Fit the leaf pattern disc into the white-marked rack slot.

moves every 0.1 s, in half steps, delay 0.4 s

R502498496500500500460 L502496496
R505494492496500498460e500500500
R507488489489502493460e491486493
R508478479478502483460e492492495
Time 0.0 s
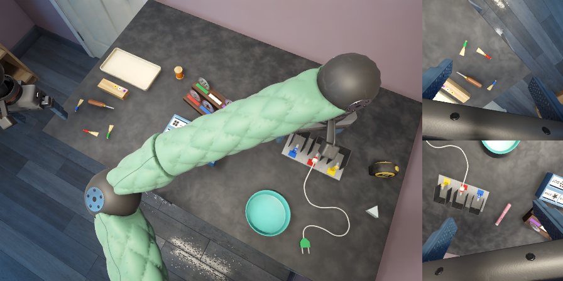C569 R549641311500600500401500489110e443640273 L376663332500600500401500489110e294623236

R512466467466504476470e496518502
R513454457455508469500 L502498498
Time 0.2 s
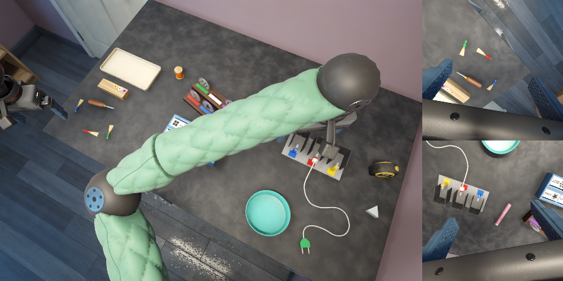C569 R549641310500600500401500489094e443640272 L376663332500600500401500489110e294623236

R516438447444510464500
R510426441438514461500
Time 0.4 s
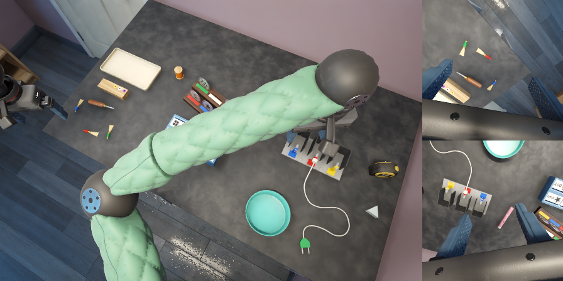C569 R550640309504600494401503490054e442638272 L376662332500600500401500489110e293623236

R503412432434520459500e524576521
R492400427434526459500
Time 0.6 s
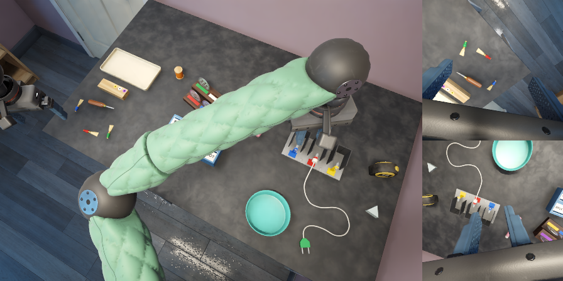C569 R551636305513597480401512491034e441638271 L376662332500600500401500489110e293623236

R484394426438530461500
R472386427446532462500
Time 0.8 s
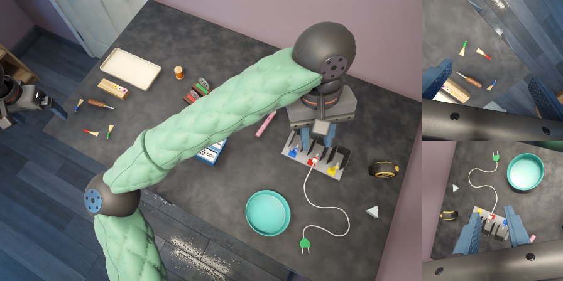C569 R552629300525588460403523491034e442643272 L376663332500600500401500489110e294623236

R460382425452536463500e540560518
R445380428458540465500e566572525
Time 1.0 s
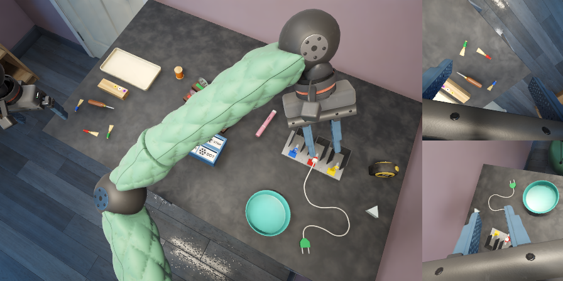C569 R552620293533572439407536492034e444649274 L376663332500600500401500489110e294623236

R437384433465542466500e589572530
R424390437473544467500e590560526
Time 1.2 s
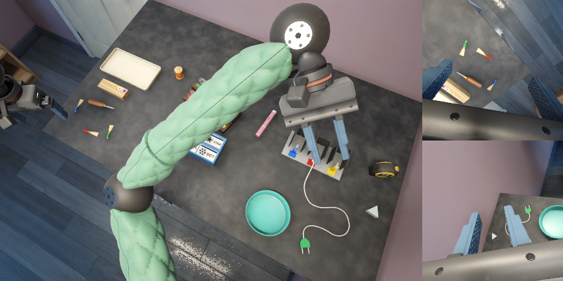C569 R549609286534553422412546493034e446655276 L376663332500600500401500489110e294623236

R412392442479546468500e572522520
R399398445485550468500e555498514
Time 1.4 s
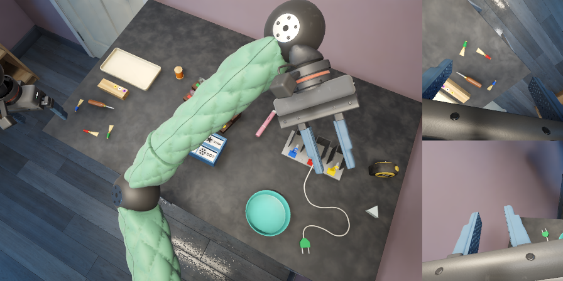C569 R544596278529535411418557496034e449660277 L376662332500600500401500489110e293622236

R391404450491552469500e549486511
R384418459493554469500e549484511 Le511508513
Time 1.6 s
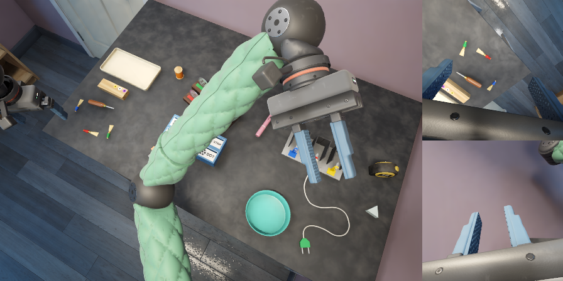C569 R537584271519522404425567500034e457667280 L376663332500600500401500489110e293622236

R381430469495556469500e549484511
R375446480499560470500e549486511
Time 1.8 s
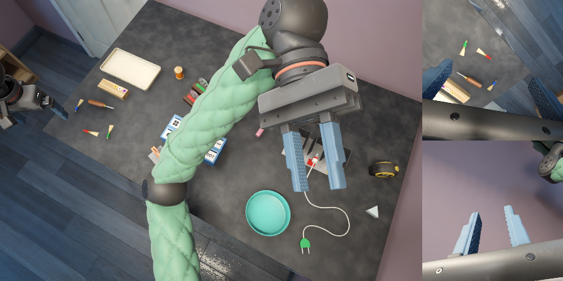C569 R527573266505514401434575508034e464669282 L376663332500600500401500489110e293623236

R370464492501562470500e548492507
R367484506505564470500e549496507
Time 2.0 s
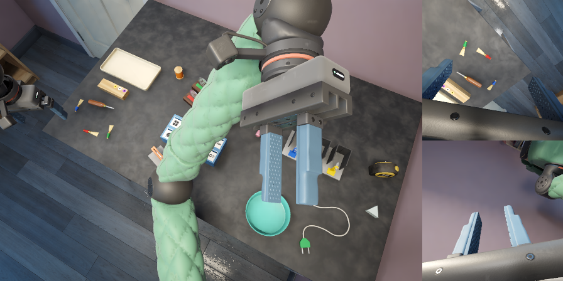C569 R514564261489513401446582517034e469666283 L376662332500600500401500489110e293623236

R371508516509562471500e561512509
R376532531515562469500e601522511
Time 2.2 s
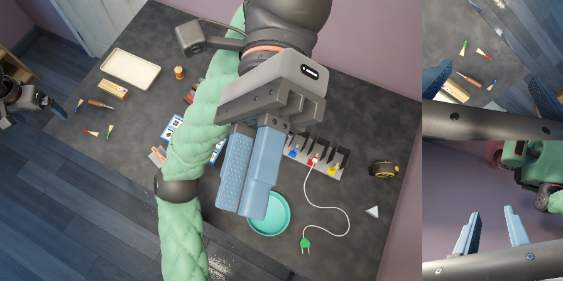C569 R501557259471514405459588525034e473663284 L376663332500600500401500489110e293623236

R386560546522560468500e626530506
R405580558528556469500e641528499
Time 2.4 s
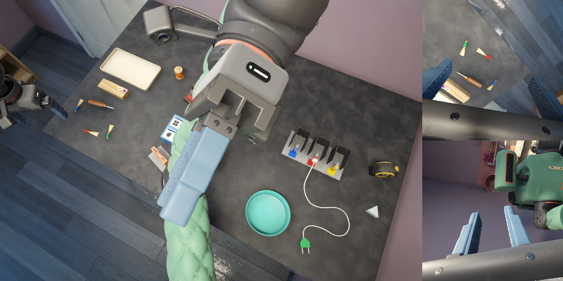C569 R487554259453519414476591533034e478661285 L376663332500600500401500489110e294623236

R419594564532550467500e638522493 L504494498
R436606568532540465500e632514486
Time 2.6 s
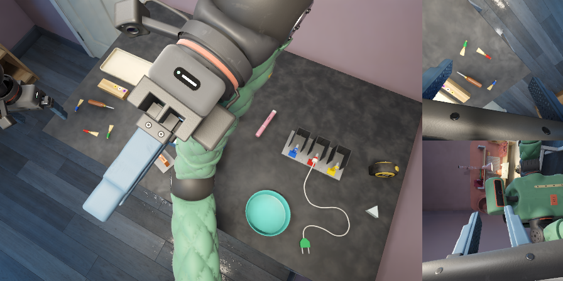C569 R473556261438528427494591540034e483661285 L376662332500600500401500489110e293622236

R446618571534534461500e637504479
R458622572537528460500e648480468
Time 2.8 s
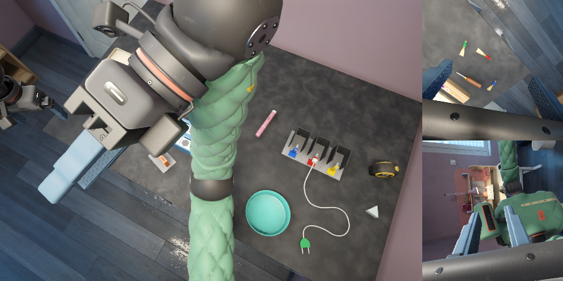C569 R461563266429542444514587547034e496663286 L376663332500600500401500489110e294623236

R470622571535522459500e645460459
R480630572533518457500e636444452
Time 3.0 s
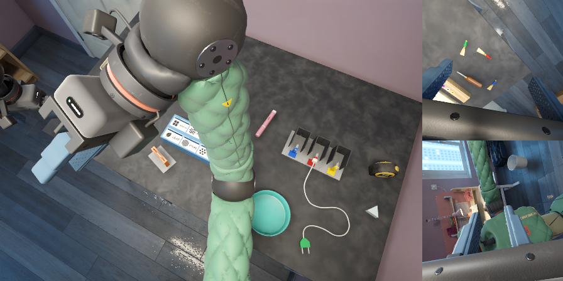C569 R453573273427556461532579553034e510664286 L376663332500600500401500489110e293622236

R486632573529514457500e614436452
R492632572525508456500e585424455
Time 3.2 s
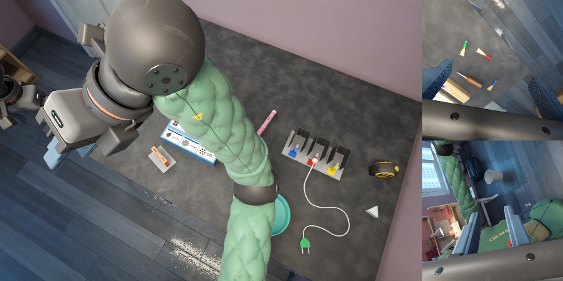C569 R447586281432570476548566557034e524664284 L376663332500600500401500489110e294623236

R496632572521504456500e561420460
R503634569515502455500e529430473
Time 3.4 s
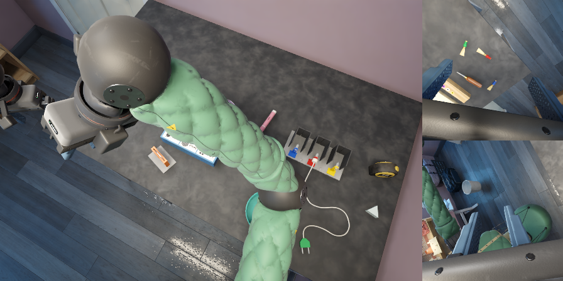C569 R444599289443581490561551560034e539659280 L376662332500600500401500489110e293623236

R505632567511500457500e496468496 L498496498
R507634565504496460500e481476504
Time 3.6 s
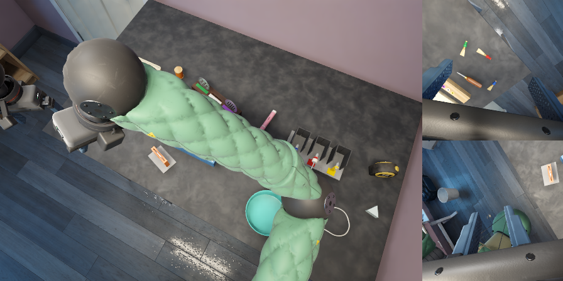C569 R442613297456590500570535562034e551652274 L376662332500600500401500489110e293623236

R507636563498494462500e473464505
R512628560492494465500e463458508
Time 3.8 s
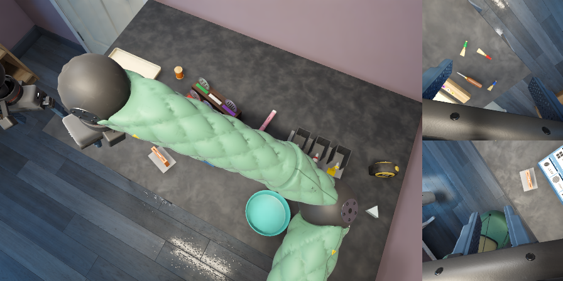C569 R442628305471596507575518563034e558643270 L376663332500600500401500489110e294623236

R512626554485492470500e454488519 L500496496
R513618550481492476500e449514527
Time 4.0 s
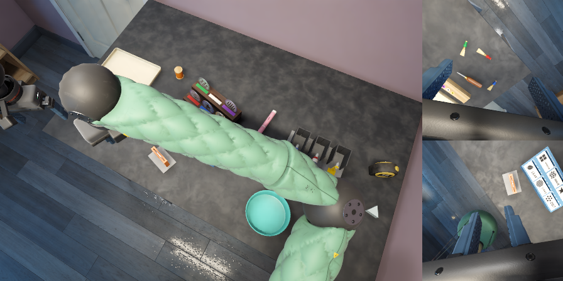C569 R442642312486599509577505564034e559638269 L376662332500600500401500489110e294623236

R511608543478494482500e447512526
R508586535479496488500e449514525
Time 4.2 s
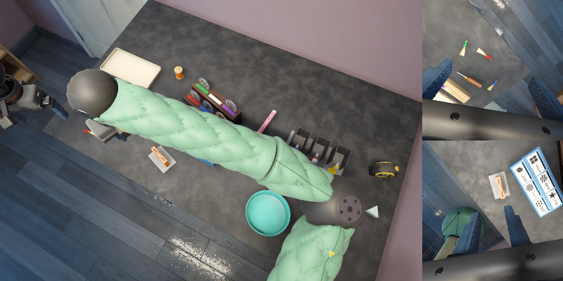C569 R443656319499600507575496566034e557634268 L376663332500600500401500489110e294623237

R507568525483496492500
R506550517484498496500
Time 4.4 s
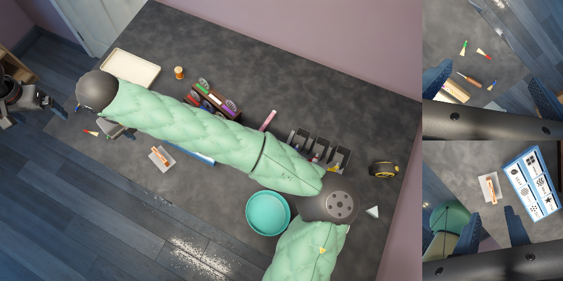C569 R444670325509600500573493568034e554631270 L376662332500600500401500489110e293623236

R505532511488498499500
R504518504
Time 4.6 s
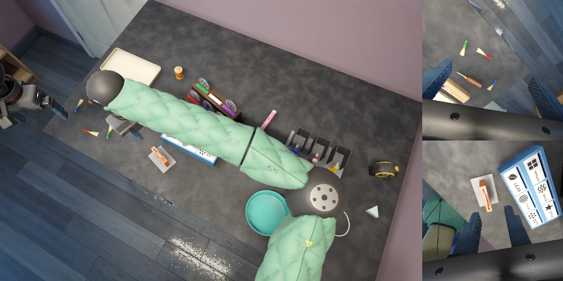C569 R445681329516598492571494570034e549632272 L376663332500600500401500489110e294623236

hold
hold
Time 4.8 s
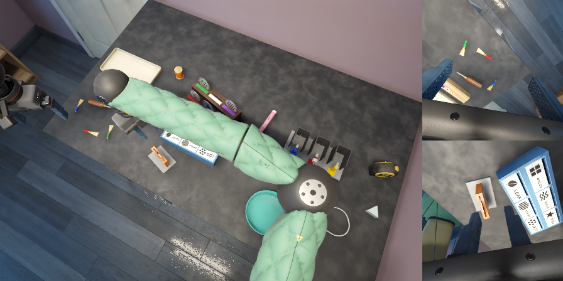C569 R446688332518597486570497571034e546634274 L376663332500600500401500489110e293623236

hold
hold
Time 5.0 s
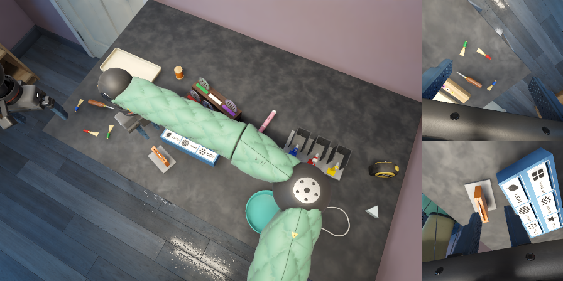C569 R446691333519597482570500572034e544637275 L376663332500600500401500489110e293623236

hold
R502496498
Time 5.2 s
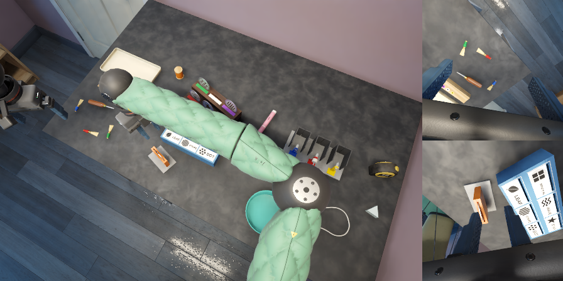C569 R446691333519597482570500572034e544637275 L376663332500600500401500489110e293623236

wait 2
R503496494
R506502483500502500500
R507510469
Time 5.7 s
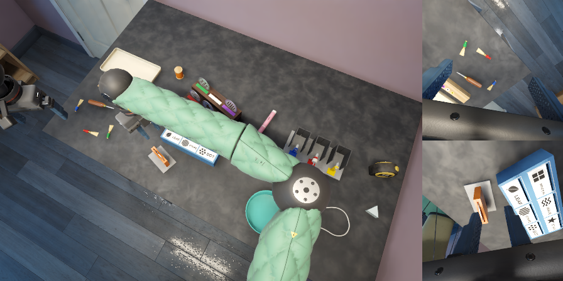C569 R446691333519597482570500572034e544637275 L376663332500600500401500489110e293623236

R511522451498504500500
R515532439
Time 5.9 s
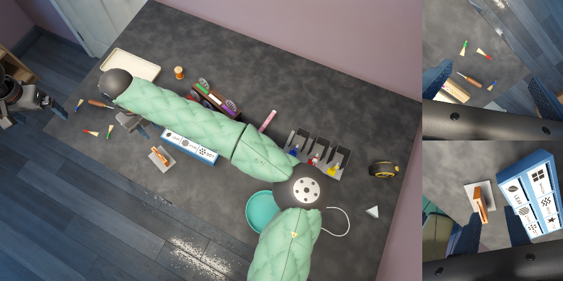C569 R446691333519597482570500572034e544637275 L376663332500600500401500489110e293623236

R514542447
R508548461500502500500
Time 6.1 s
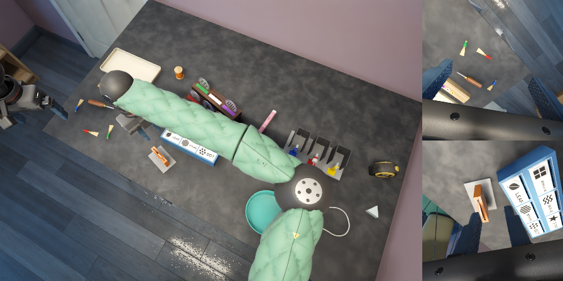C569 R447692331518597482570500571034e545637275 L376663332500600500401500489110e293623236

R504544478
R501532490e495520506
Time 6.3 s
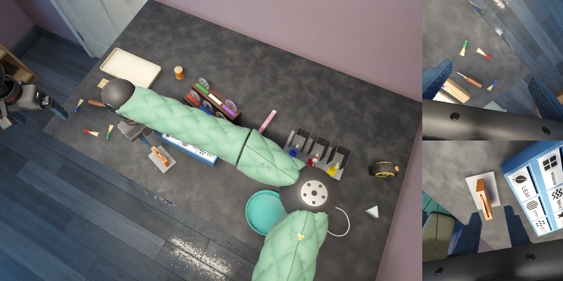C569 R448695326518597481571500570034e548638274 L376663332500600500401500489110e293623236

R500516496e489510507
hold
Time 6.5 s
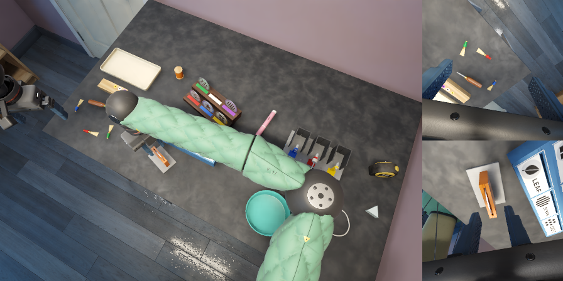C569 R449700321518597481571500570034e551641273 L376662332500600500401500489110e293623236

hold
hold
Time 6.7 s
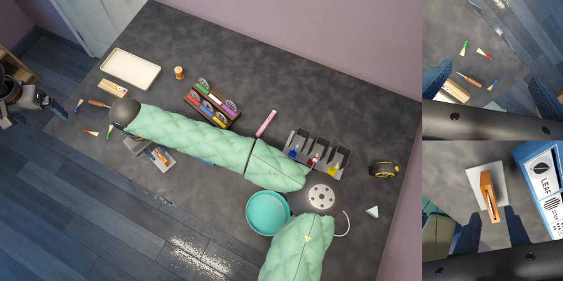C569 R449704319518597481572500569034e553643273 L376663332500600500401500489110e293623236

hold
hold
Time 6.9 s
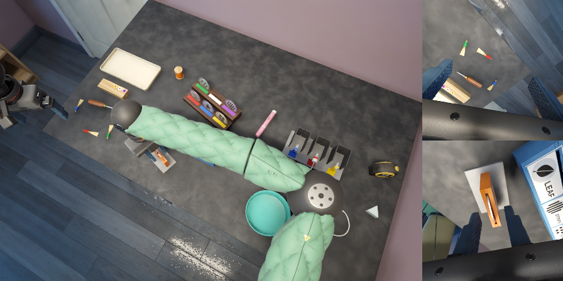C569 R449706319518596481572500569034e553643273 L376663332500600500401500489110e294623236

hold
R498496498
hold
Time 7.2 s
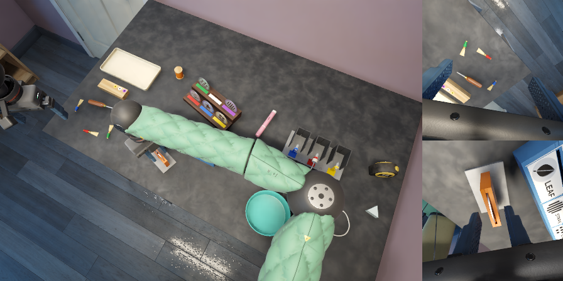C569 R450706319518597481572500569034e553643273 L376663332500600500401500489110e293623236

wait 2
R502498498500500502466
R502498500
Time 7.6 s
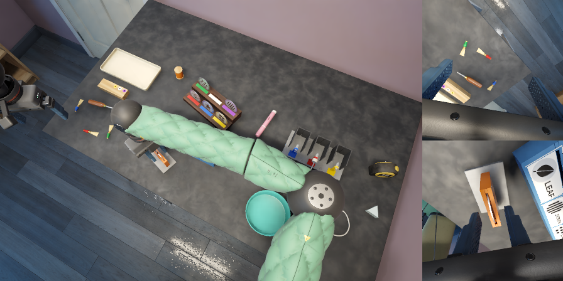C569 R449706319518597481572500569034e553643273 L376663332500600500401500489110e293623236

hold
hold
hold
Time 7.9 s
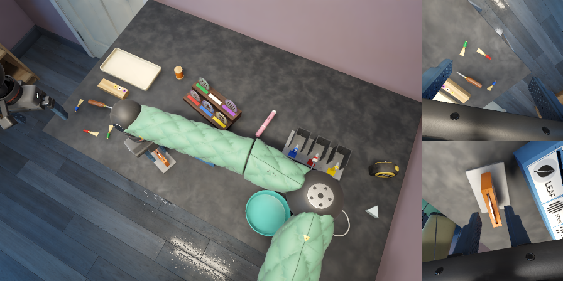C569 R449706319518597481572500569034e553643273 L376663332500600500401500489110e293623236

hold
R502488498
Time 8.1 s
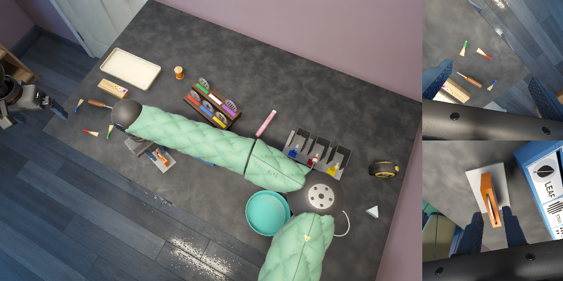C569 R449706319517597481572501569018e553644273 L376663332500600500401500489110e293623236

R502478498
R500466496
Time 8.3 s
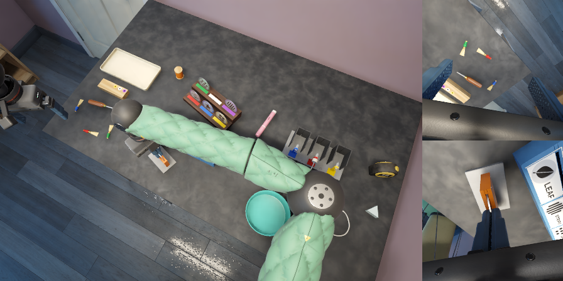C569 R449706319517597481572501569001e553644273 L376663332500600500401500489110e293623236

R500458496
R500448498
R502442500
